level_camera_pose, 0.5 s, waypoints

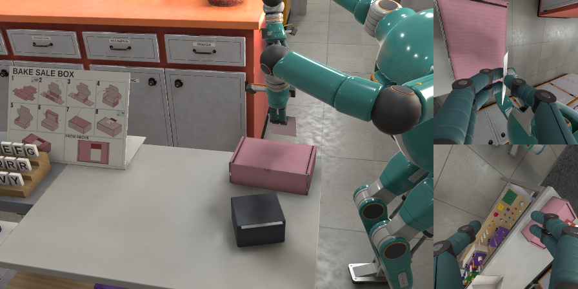R 172 641 1410, 5 94 -34, 43 -33 -84, 74, tips 0 -46 146, 12 45 147, -12 44 147. L 149 633 1085, 14 89 44, 28 -46 84, 0, tips 0 5 145, 12 -9 146, -12 -9 146. Base. Camera 1600, -3 55 83, 100 5 0
R543660602505594466543467416074t500500500i500500500m500500500 L537658521514589544528454584000t500500500i500500500m500500500 B500500500

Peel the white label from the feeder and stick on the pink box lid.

R543660602505594466543467416073 L538666521515588544528453584000t500493497i500505498m500505498
